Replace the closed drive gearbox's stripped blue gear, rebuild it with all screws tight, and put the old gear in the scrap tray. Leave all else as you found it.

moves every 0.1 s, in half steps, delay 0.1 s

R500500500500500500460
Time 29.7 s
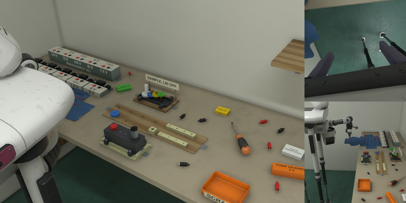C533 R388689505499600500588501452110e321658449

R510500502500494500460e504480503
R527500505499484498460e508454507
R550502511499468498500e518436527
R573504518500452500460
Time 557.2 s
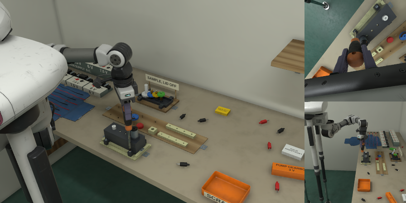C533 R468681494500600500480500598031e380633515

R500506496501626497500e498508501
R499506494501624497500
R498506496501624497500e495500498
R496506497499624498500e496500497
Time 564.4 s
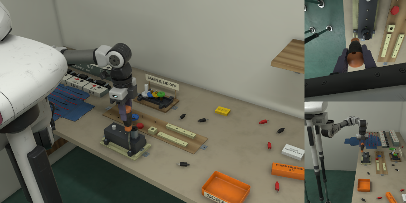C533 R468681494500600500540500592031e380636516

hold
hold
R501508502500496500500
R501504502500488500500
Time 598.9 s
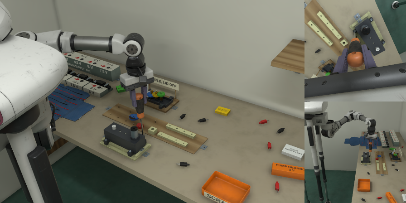C533 R478680512500600500412500452031e387619514

R505506502499606498500
R504506500501618497500e508542512
R506506499502622499500
R506506499499624498500
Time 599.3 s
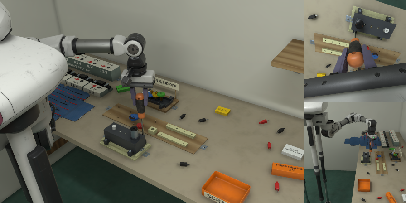C533 R480681512500600500408500538031e389628517

R504506498499624498500
R503506496501624497500
R502506495501624497500
R503506496502624499500
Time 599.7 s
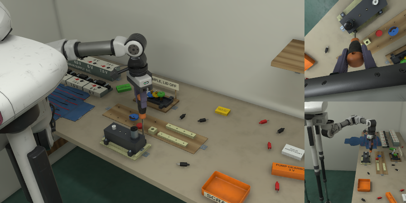C533 R480681511500600500461500592031e390632518

R500506496500624500500
R500506496499624498500
R498506496501624497500e493500499
R496506497501624497500
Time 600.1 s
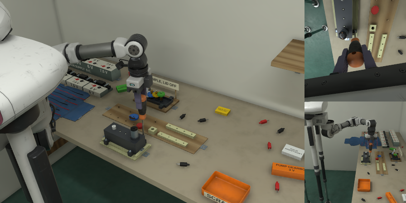C533 R480681510500600500548500588031e391637519

R495506498501624497500
R495506498501624497500e496514500
R496506500499624498500e492492497
R496506500499624498500
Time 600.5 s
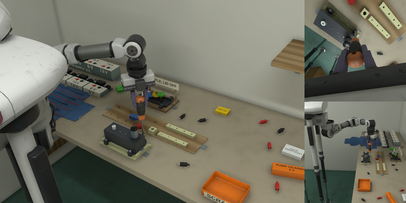C533 R479681509500600500600500506031e390636518

R496506502501624497500
R495506503501624497500e492498497
R495504504499624498500e491482495
R497504504500616500500
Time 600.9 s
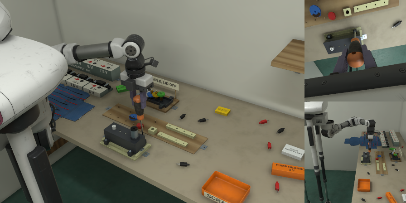C533 R478681510500600500567500426031e388636518

R499504503500574500500
R499504503500530500500
hold
hold
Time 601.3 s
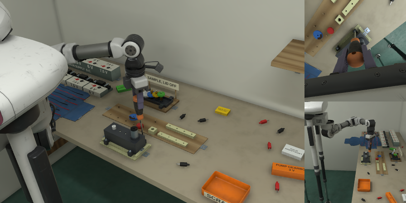C533 R478681510500600500539500408031e388636518

R501492497500448500500
R503482496500398500500
R505484496501378502500
R505496497499378503500
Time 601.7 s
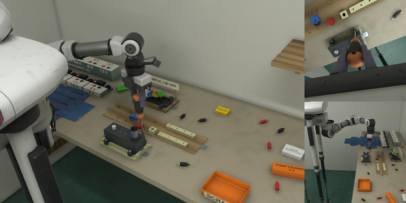C533 R478679510500600500576500435031e388633518

R505502497498378501500
R506500499500376500500
R504500500500376500500
R505500502500378500500
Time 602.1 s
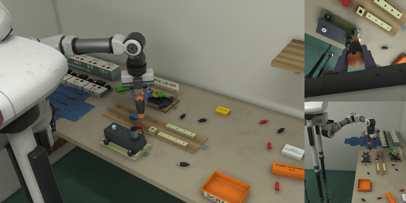C533 R479679509500600500598500519031e389626516

R504500505498378501500
R504500505499376503500
R504498505501376502500e504476494
R502498504501376502500e502496499
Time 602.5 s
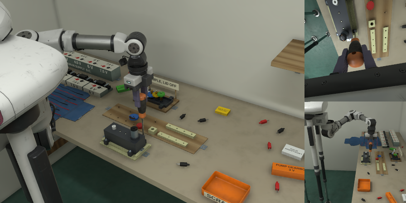C533 R480679510500600500547500588031e389619514

R501500506500378500500
R499500507500378500500e498504501
R498498505501376502500
R497500504499376503500e497510504
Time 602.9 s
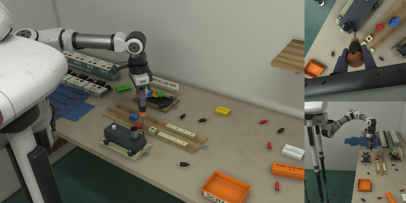C533 R480679511500600500451500587031e389617514

R495500504501376502500e496504500
R495502504500376500500e494498496
R495500503500378500500e496498497
R493502499499378503500e496494497
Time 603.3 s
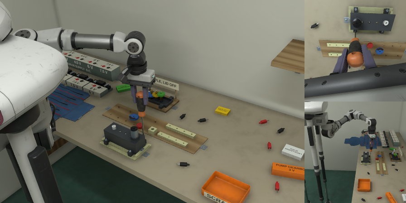C533 R479679512500600500401500516031e388617514

R493504499499376503500e496506502
R495504498501384502500e496502500
R497502499500426500500
R499500498500472500500
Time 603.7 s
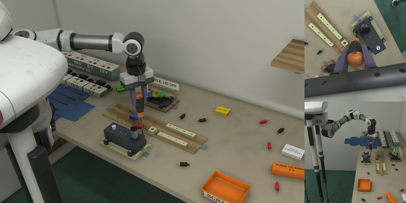C533 R478680512500600500416500446031e387618514

R500500500
hold
hold
hold
R500504500500508500500
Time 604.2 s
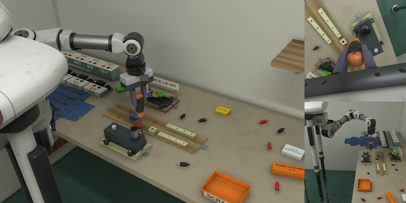C533 R478680512500600500419500442031e387617513

R500508500500524500500
R503510501500554500500
R503508501500582500500
R505506502499606498500
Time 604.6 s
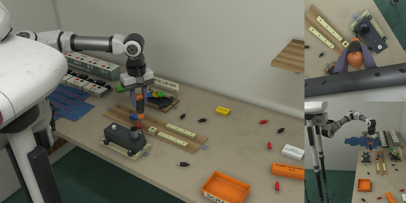C533 R479681512500600500406500466031e387619514

R505508502499618498500
R506506499502624499500
R505506497501624497500
R504506498499624498500
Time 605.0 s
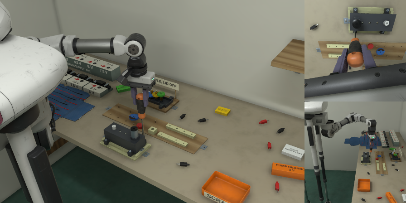C533 R480681512500600500412500548031e389625516

R503506496499624498500e504540509
R503506496501624497500
R502506495502624499500
R500506496502624499500
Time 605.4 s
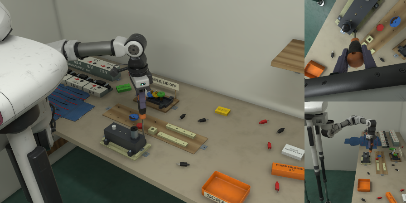C533 R480681511500600500483500599031e390632518

R498506496501624497500
R498506496499624498500
R498506496502624499500e496502500
R496508497502624499500e490492498
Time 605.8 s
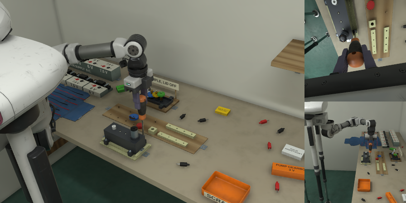C533 R480681510500600500566501575031e391637519

R495508498501620497500
R501500502500486500500e500500500
hold
hold
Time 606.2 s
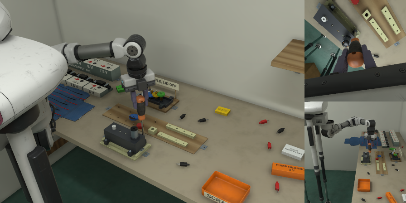C533 R480681510500600500587501550031e390636519

hold
R500500500
R500500500500500500500
R500502500502520499500
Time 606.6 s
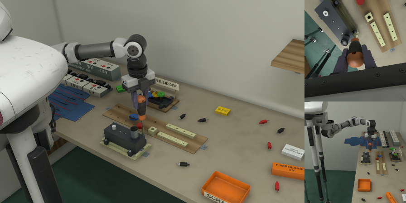C533 R480681510500600500584501554031e390636519

R499506498502544499500
R497508499501556497500
R498508501499560498500
R498508501500562500500e492486497
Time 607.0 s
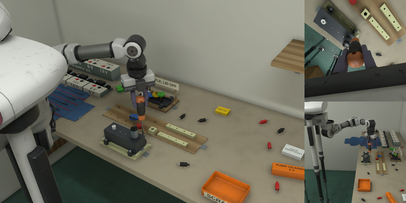C533 R479681509500600500596500528031e390637519

R498510501500562500500e494480496
R498510501502550499500
R500510500502536499500
R501510502500528500500
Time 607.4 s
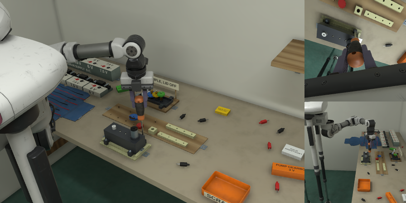C533 R479681509500600500600500492031e389635518

R501510502500524500500
R500510500500524500500
R500510500502524499500
R500510500500518500500
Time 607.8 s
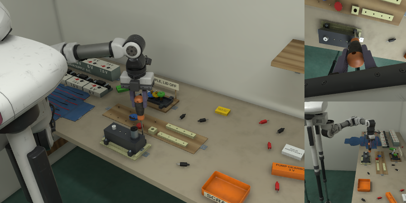C533 R479681509500600500597500477031e389636518

hold
hold
R500508500500498500508
R500504500500490500500
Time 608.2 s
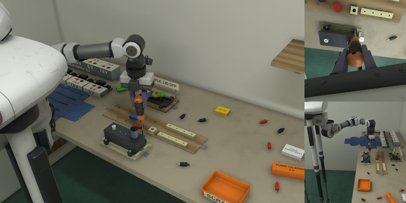C533 R479681509500600500597500474031e389636518

R500498500500490500500
R500490500
R500484500
R501482502500498500500
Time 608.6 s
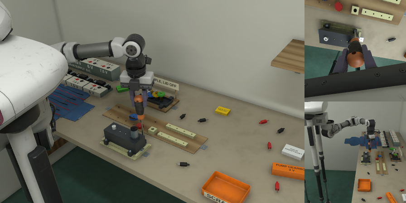C533 R479680509500600500598500479031e389635518

R507486510497486499500
R512488521496470500500
R515490526494438501500
R515490531494410501500
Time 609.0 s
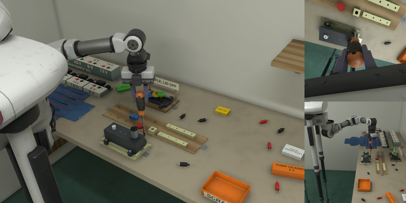C533 R480677512500600498600500494031e390633518

R513496540496396500500
R512500548495394498500
R508504549496394497500
R504504549496392497500
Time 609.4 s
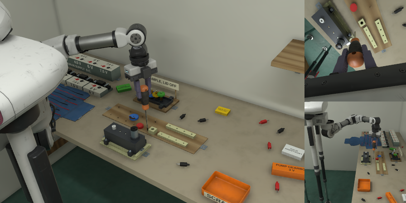C533 R483676522505600495570500571031e390629517

R499506547497392495500
R493508546497392495500
R491510540500392496500
R493510532500394496500
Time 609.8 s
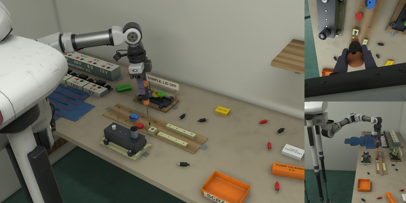C533 R482678532511599500499500600031e386626516

R496514524500394496500
R501514520502392495500
R504518509503392496500e511474495
R508518498504394498500e523474498
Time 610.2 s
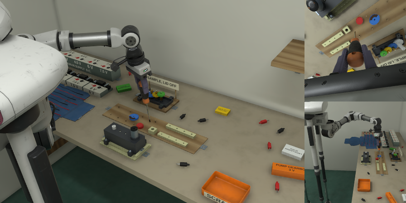C533 R482681536511599511429500570031e386620514

R510518493504402498500
R512516492504412498500e531492505
R508512494503438501500e525514510
R505508497503466501500e516520510
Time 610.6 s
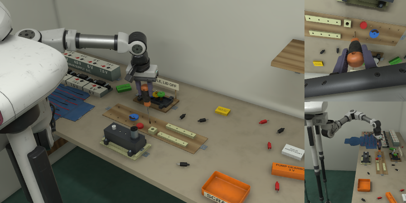C533 R484684535504598518402500520031e390618514

R502502499502486499500e506508504
hold
R500500500
hold
